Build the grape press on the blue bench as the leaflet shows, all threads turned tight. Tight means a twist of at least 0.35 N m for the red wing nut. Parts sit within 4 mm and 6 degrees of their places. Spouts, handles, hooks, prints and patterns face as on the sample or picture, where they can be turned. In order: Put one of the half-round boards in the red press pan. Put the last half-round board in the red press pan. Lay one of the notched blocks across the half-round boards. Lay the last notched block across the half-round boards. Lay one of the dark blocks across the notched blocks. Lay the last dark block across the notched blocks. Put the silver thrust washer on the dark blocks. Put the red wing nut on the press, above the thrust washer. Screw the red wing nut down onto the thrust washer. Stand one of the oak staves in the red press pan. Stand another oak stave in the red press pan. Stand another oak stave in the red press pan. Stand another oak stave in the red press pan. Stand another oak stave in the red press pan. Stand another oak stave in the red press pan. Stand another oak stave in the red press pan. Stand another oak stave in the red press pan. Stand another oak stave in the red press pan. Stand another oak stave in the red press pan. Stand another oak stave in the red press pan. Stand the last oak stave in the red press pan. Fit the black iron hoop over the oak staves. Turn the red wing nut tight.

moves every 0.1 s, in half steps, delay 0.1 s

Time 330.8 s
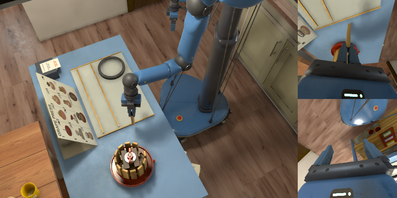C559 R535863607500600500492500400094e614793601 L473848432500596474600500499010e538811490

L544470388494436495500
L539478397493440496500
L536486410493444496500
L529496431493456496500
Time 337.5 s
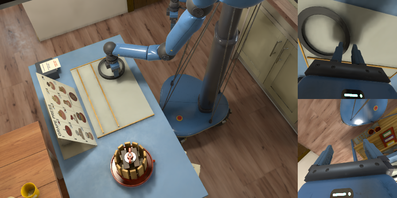C559 R535863607500600500492500400094e614793601 L443879523501600499541499409029e519806505

hold
L500500500
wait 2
L500508500
L500520500
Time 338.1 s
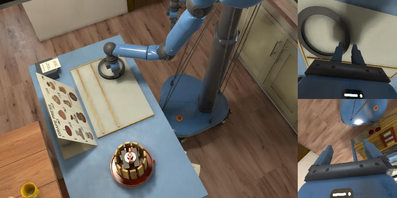C559 R535863607500600500492500400094e614793601 L443879523501600500541499409029e519806505

L500528500
L500528500502500501495
L500522500
L500514500
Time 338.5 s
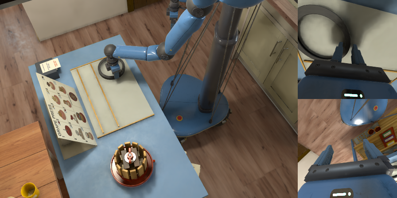C559 R535863607500600500492500400094e614793601 L443885523501600500541500409029e518806505

L500506500500500500495
hold
L500500500500500500495
hold
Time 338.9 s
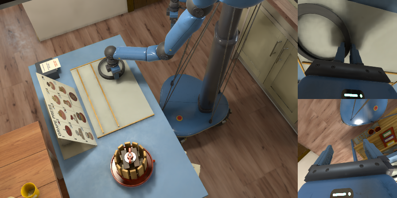C559 R535863607500600500492500400094e614793601 L443887523501600500541500409020e517806505

L500500500500500500495
hold
L500498500500500500496
hold
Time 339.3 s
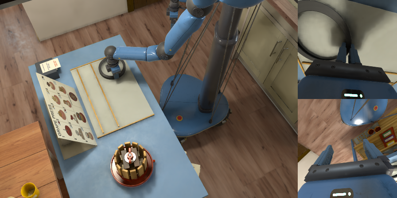C559 R535863607500600500492500400094e614793601 L443887523500600500541500409013e517805505

L500500500500500500496
hold
L501498498
L503498497500500500504
L502494491
L508486475
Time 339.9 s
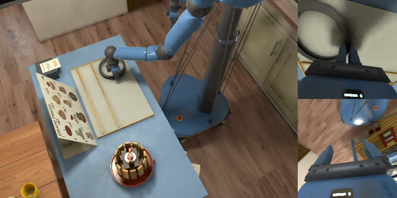C559 R535863607500600500492500400094e614793601 L443887523501600500541500409013e518806505

L513474456502496501500
L522462427502492507500
L528446401502488510500
L533442386499484510500
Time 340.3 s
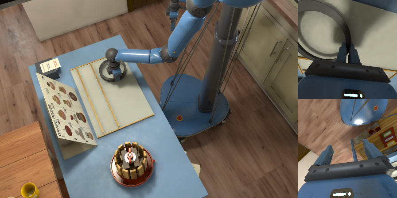C559 R535863607500600500492500400094e614793601 L446882513499600500543501410013e525808501

L532442384498482512500
L532444384497484510500
L532444384495484509500
L532444384494482508500
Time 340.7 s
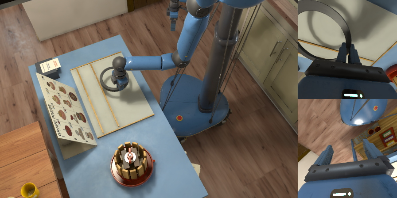C559 R535863607500600500492500400094e614793601 L453869487491600499554505416013e538811496

L534444382494482508500
L535446381493482505500
L535446378493482505500
L535446378493482502500
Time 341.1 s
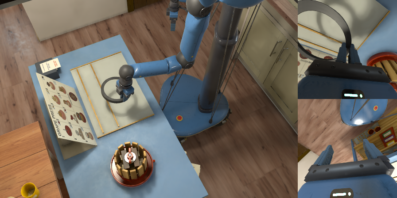C559 R535863607500600500492500400094e614793601 L461857462486599494564504423013e542811495

L535448378494482500500
L535450378496482499500
L536450379497480497500
L536452379498480496500
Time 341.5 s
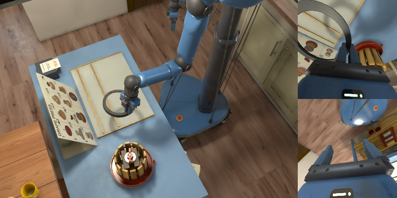C559 R535863607500600500492500400094e614793601 L469846435486598488574502432013e538811489

L538454377501480496500
L539456376502478494500
L539460376504478495500
L540466377508478494500
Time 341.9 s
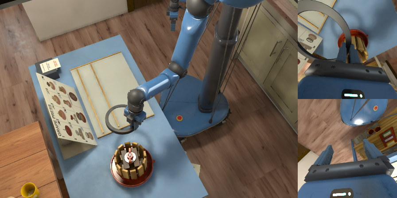C559 R535863607500600500492500400094e614793601 L477837409492599487583499445013e530806474

L541476380509476492500
L537494387512474492500
L533514402514476493500
L521532437509484495500
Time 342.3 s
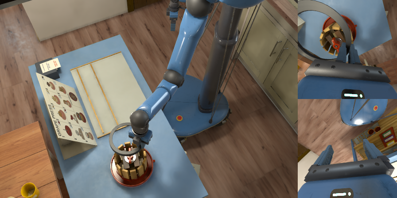C559 R535863607500600500492500400094e614793601 L486833383500600494592497460013e524796453

L510540469504490498500
L502536491
L500524500
L499516502
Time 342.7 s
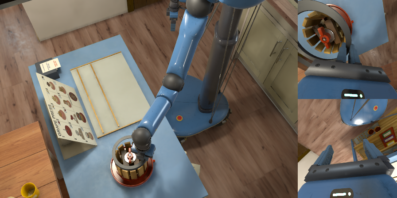C559 R535863607500600500492500400094e614793601 L489840374503600498595496469013e523790445

L500508500
L500502500
L500500500502500501500
hold
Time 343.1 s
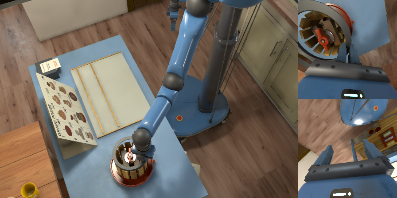C559 R535863607500600500492500400094e614793601 L489843374503600498595496468013e523791446

hold
L499502502502498501500
L498508499
L498516496502496501500
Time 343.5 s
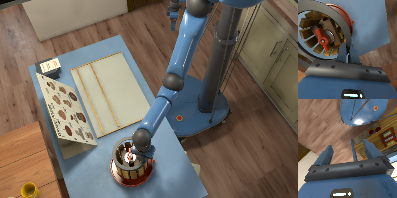C559 R535863607500600500492500400094e614793601 L489844374503600499595497469013e523790445

L498522496
L498526499
L500524500
L499516502
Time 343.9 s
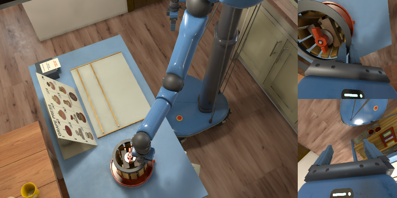C559 R535863607500600500492500400094e614793601 L488849373503600500596497471013e523789444

L499508502
L500502500
hold
hold
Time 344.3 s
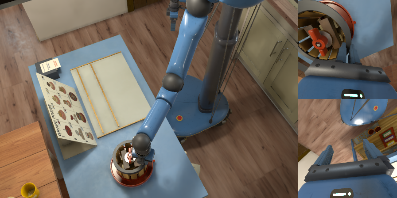C559 R535863607500600500492500400094e614793601 L488851373503600500596497471013e523789444

hold
L499500502500500500513
hold
hold
L502500501
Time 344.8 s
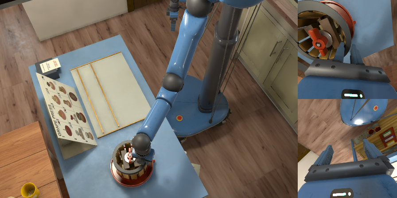C559 R535863607500600500492500400094e614793601 L488851373503600500596497471026e523789444

hold
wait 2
L500494500
L500486500
L496470502
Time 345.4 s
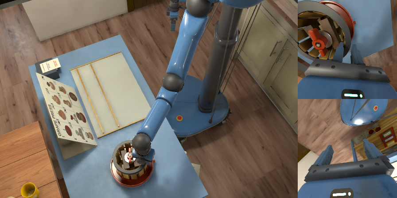C559 R535863607500600500492500400094e614793601 L488851373503600500596497471026e523789444

L488454505499502502528
L457446516500512503500
L427452528502520501500
L422488528502520501500
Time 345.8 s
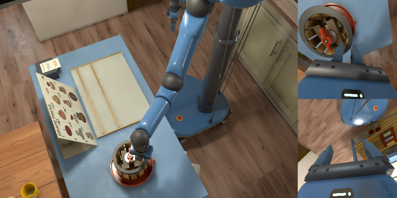C559 R535863607500600500492500400094e614793601 L484843375502600499594498467026e521789445

L438530524500516503500
L464546514500510503500
L485540506502506501500
L497530500
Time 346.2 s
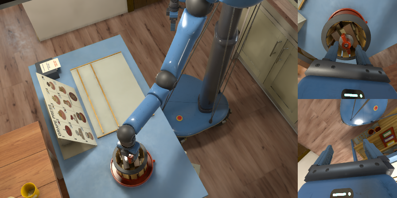C559 R535863607500600500492500400094e614793601 L471845380501600500590499456054e515787446

L503520500
L502512501
L500508500
hold
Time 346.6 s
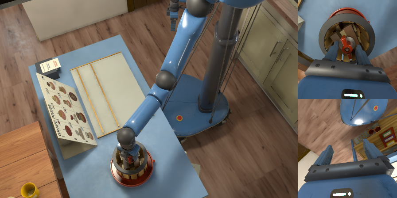C559 R535863607500600500492500400094e614793601 L471850380500600500589500455054e515787446

hold
hold
hold
hold
